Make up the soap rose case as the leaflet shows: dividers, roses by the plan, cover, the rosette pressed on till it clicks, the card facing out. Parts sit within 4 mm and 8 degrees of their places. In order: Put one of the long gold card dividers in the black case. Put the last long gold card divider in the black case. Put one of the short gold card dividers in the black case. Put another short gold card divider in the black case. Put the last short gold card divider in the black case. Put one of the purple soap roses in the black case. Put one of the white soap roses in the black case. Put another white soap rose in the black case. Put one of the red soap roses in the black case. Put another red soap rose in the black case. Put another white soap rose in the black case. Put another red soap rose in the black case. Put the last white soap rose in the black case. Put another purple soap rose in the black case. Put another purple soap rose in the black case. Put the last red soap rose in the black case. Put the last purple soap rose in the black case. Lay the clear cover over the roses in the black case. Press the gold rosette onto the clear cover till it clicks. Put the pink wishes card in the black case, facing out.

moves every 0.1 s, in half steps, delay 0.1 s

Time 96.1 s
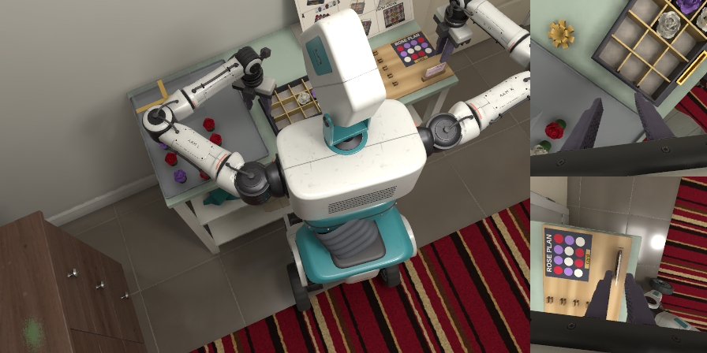C566 R609834495499600500539500408022e650769432 L455839455500600501593500464056e397773401

L401506453e458504405
L401506453e467506404
L404512455e476504409
L414518460e483502418
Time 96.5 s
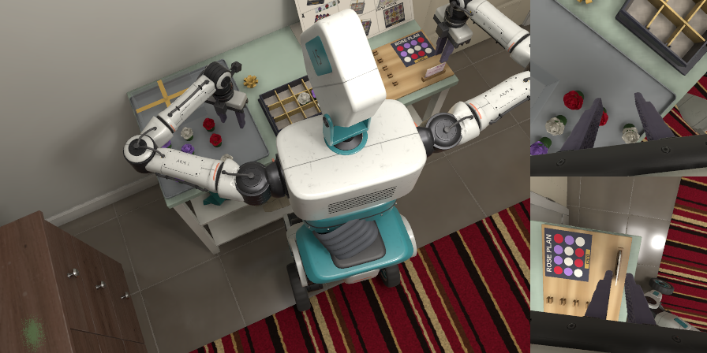C566 R609834495499600500539500408022e650769432 L436840446500600501593500464056e390773385

L439520471e490504445
L464520482
L485514494
hold
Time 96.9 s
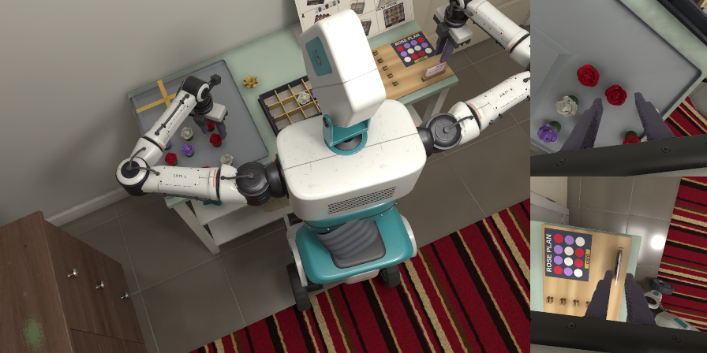C566 R609834495499600500539500408022e650769432 L421845439500600500593500464056e388774371

L500500500
L500500500500500500500
hold
L500502500
L500516500
L498530500
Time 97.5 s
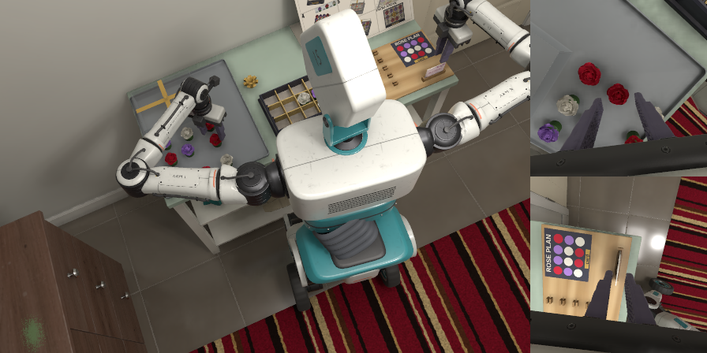C566 R609834495499600500539500408022e650769432 L421845439500600500593501464056e388774371

L498534500
L500530500
L502518500
L500506500
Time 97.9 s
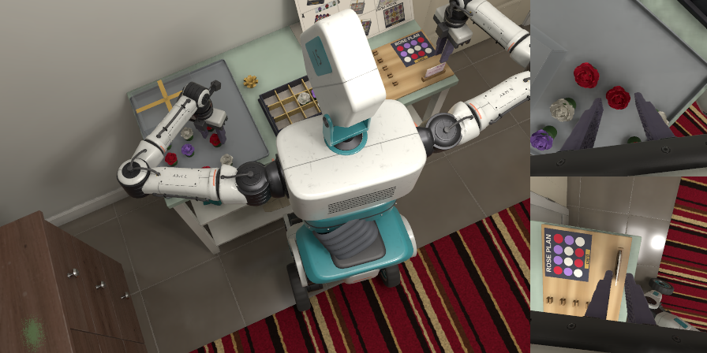C566 R609834495500600500539500408022e650769432 L421852439500600500593500464056e388776372

hold
L500500500500500500480
hold
hold
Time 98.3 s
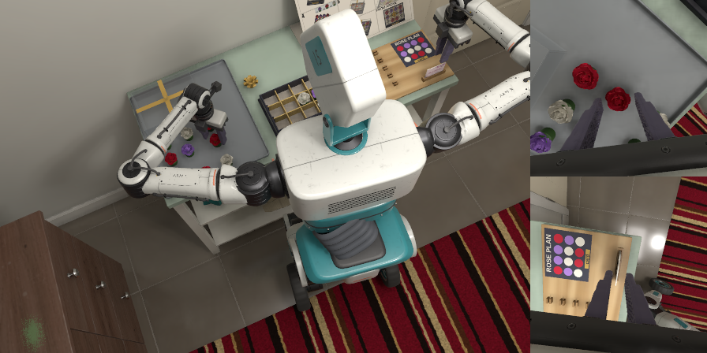C566 R609834495499600500539500408022e650769432 L421853439500600500593500464056e388776372

hold
hold
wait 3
L500482500
L502460502500500498500
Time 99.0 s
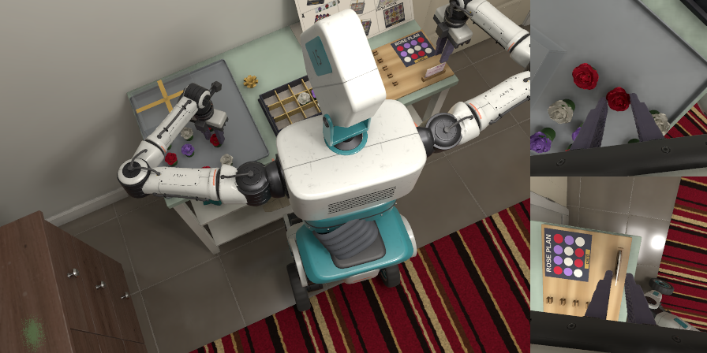C566 R609834495499600500539500408022e650769432 L421853439500600500593500464040e388776372

L507440507
L519430512
L545432527
L568440544
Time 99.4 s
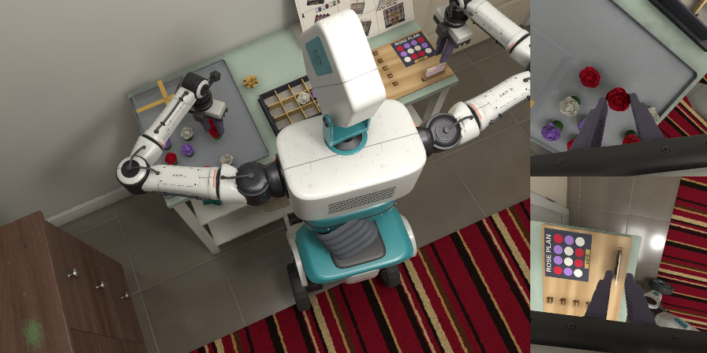C566 R609834495500600500539500408022e650769432 L424839441500600501593500464040e388774373

L583454554e523476595
L588468556e533476600
L590480558e539482597
L592488559
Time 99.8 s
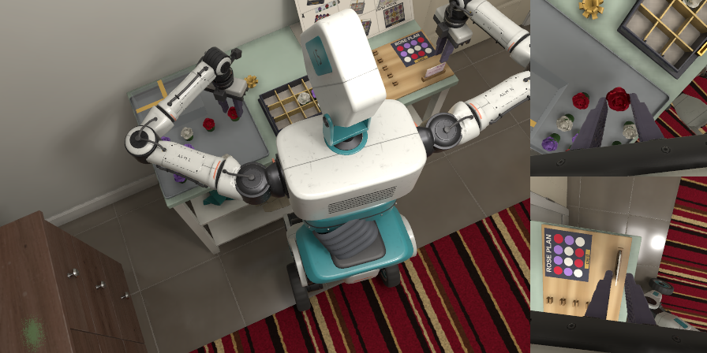C566 R609834495500600500539500408022e650769432 L442830453500600500593500464040e393769393

L592492559
L594494561
L594500561
L592502561e572492575
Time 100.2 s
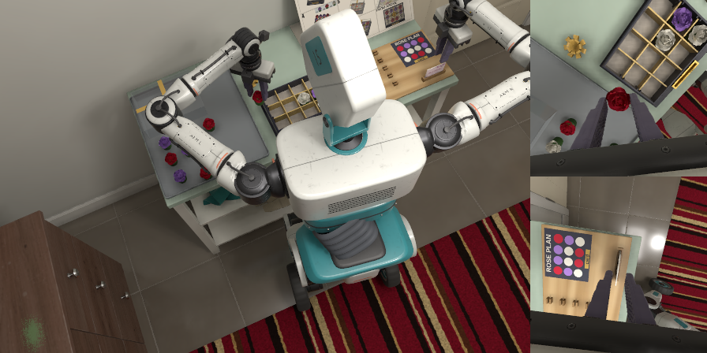C566 R609834495500600500539500408022e650769432 L463828465500600499593500464040e405767413

L592502559e579490569
L592504559
L592506561
L592510561
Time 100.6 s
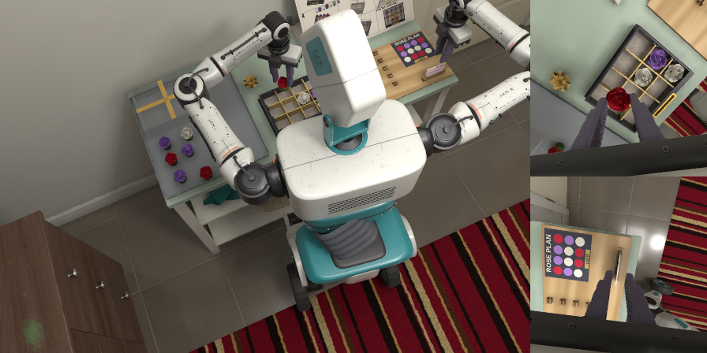C566 R609834495500600500539500408022e650769432 L486829480500600499593500464040e428767432

L588516558
L579522553
L554526538
L528526521e533504510
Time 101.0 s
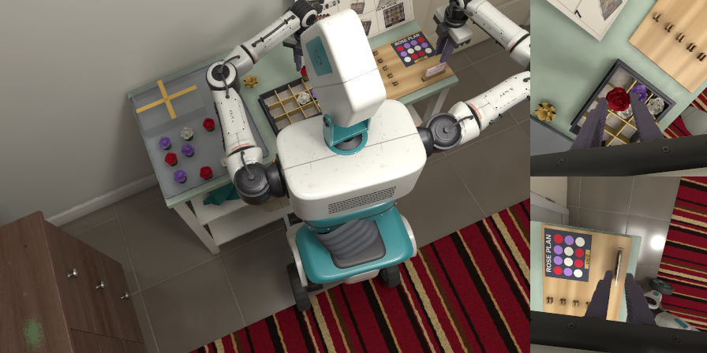C566 R609834495500600500539500408022e650769432 L501833490500600499593500464040e444769439

L509518509e510504503
Le500500500
hold
hold
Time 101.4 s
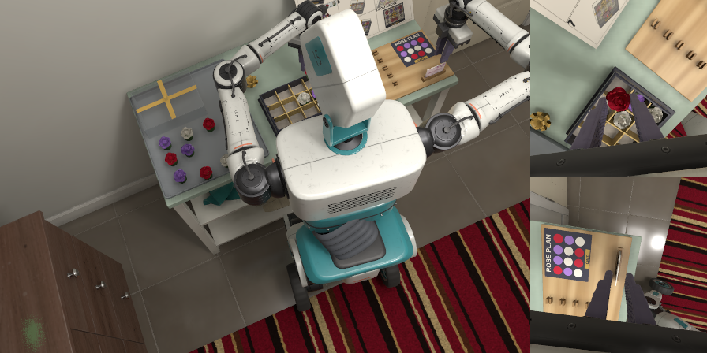C566 R609834495500600500539500408022e650769432 L504836491500600500593500464040e448770440

L500512500500502500500
L500528500
L500542500500502502500
L500544500
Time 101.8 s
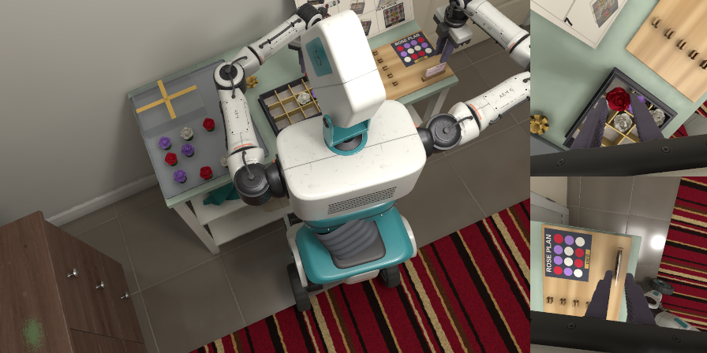C566 R609834495499600500539500408022e650769432 L504840491500600500593500463040e448771440

L500544500
L500540500
L500530500
L500518502
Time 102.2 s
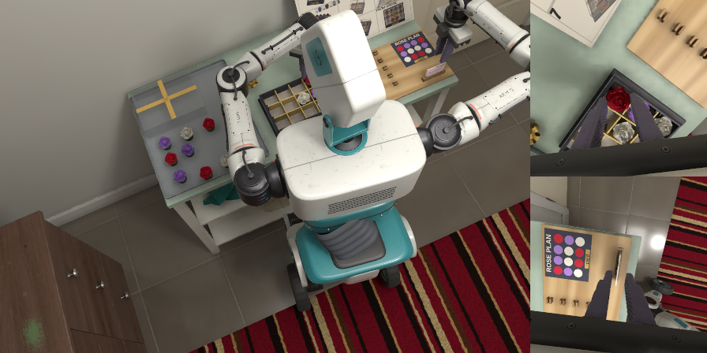C566 R609834495499600500539500408022e650769432 L504849491500600500593500462040e449776440

L500508500
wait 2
L500500500500500500514
L500500500500500500506
hold
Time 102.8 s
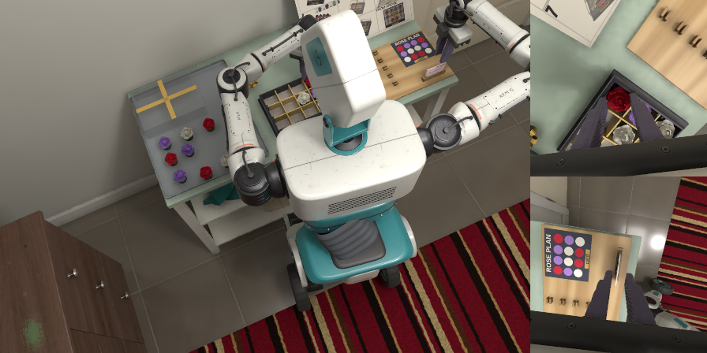C566 R609834495499600500539500408022e650769432 L504851491500600500593500462040e449777440

hold
L500496500
L500480500
L494460497
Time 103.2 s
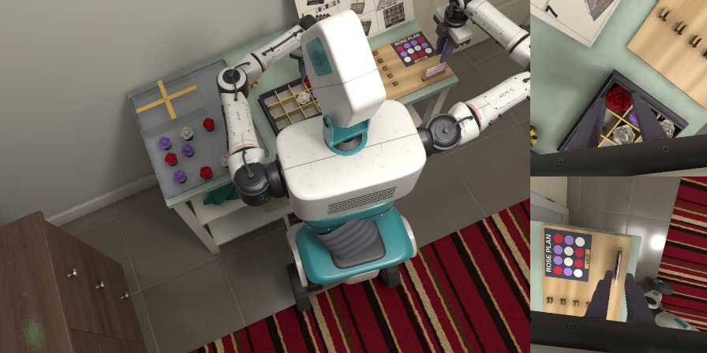C566 R609834495499600500539500408022e650769432 L504850491500600500593500462046e449777440

L465452486
L435452473500500500510e428468478
L411468464
L402486459
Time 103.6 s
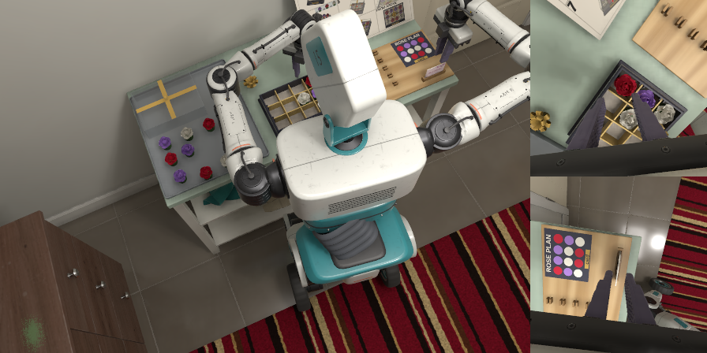C566 R609834495499600500539500408022e650769432 L496841488500600501593501462046e440772438

L398498458
L396500456
L396500456e420496441
L396500456e423494433
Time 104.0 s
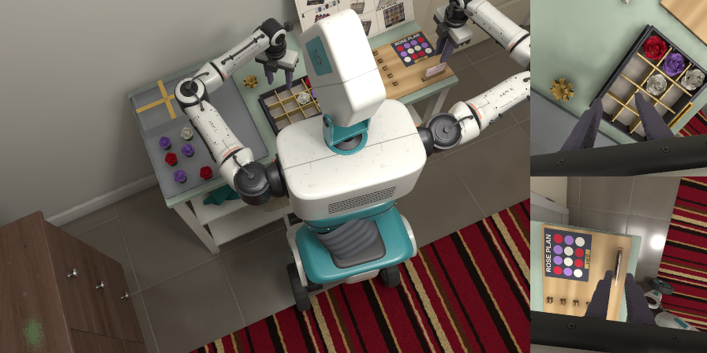C566 R609834495499600500539500408022e650769432 L472839478500600501593500462056e415771424

L396500456e429502430
L396502458e438504429
L396504458e444502425
L396504458e452500426
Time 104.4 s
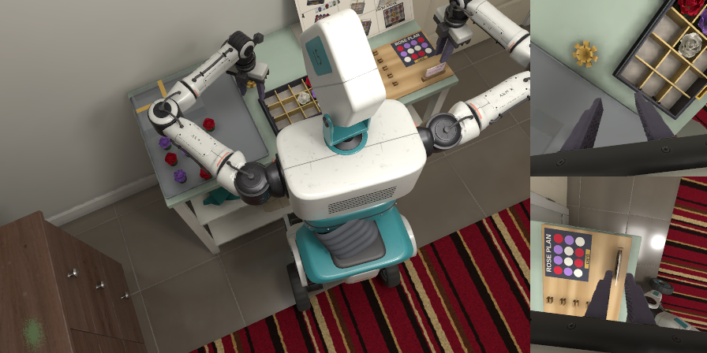C566 R609834495499600500539500408022e650769432 L449839469500600501593500462056e401771407

L398504456
L398506456
L402514459
L411518464
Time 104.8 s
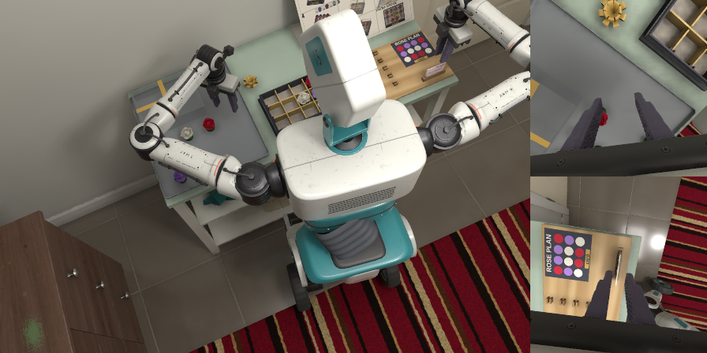C566 R609834495499600500539500408022e650769432 L429840461500600501593500462056e394772394

L436522475
L461522486
L483514494
hold
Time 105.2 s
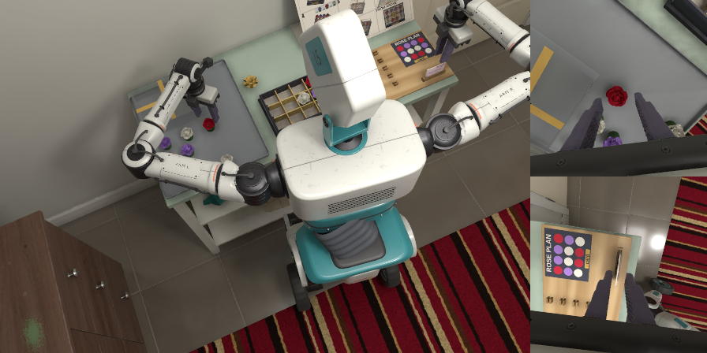C566 R609834495499600500539500408022e650769432 L415845455500600500593500462056e390774384

hold
hold
L500516500
L500530498
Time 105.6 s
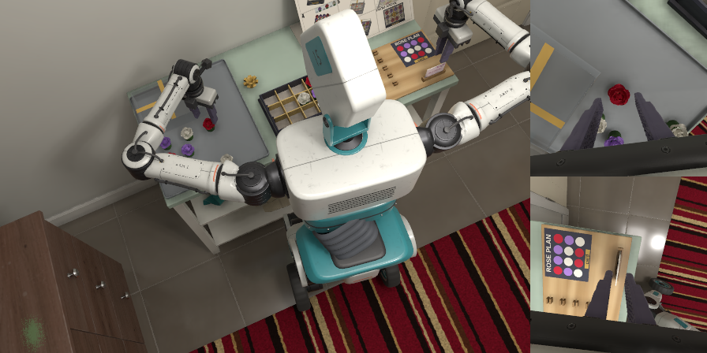C566 R609834495499600500539500408022e650769432 L414845455500600500593500462056e390775384

L500536498
L502532500
L500518500
L500506500
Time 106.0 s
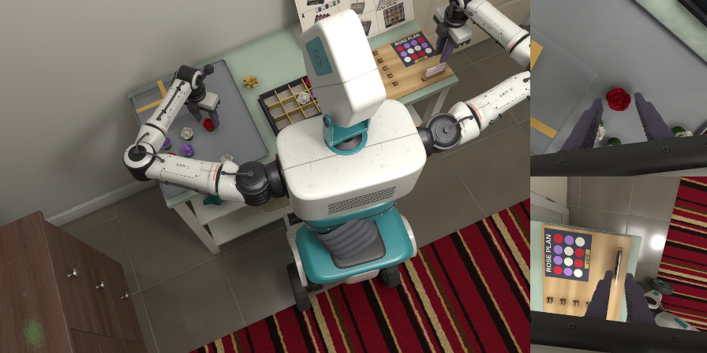C566 R609834495500600500539500408022e650769432 L414853455500600500593500462056e390777384

hold
L500500500500500500480
Le500492502
hold
hold
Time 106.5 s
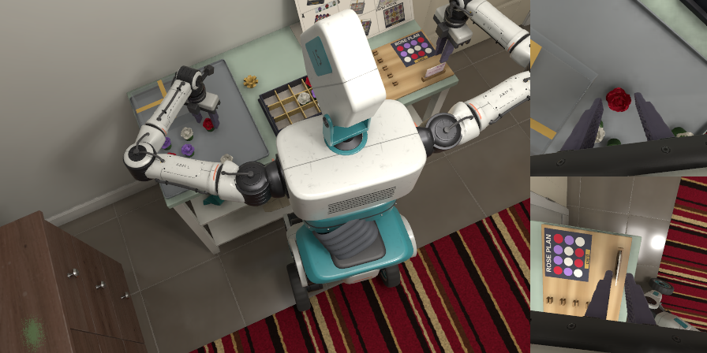C566 R609834495500600500539500408022e650769432 L414853455500600500593500462046e390776384

hold
hold
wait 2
L500482500
L502460500
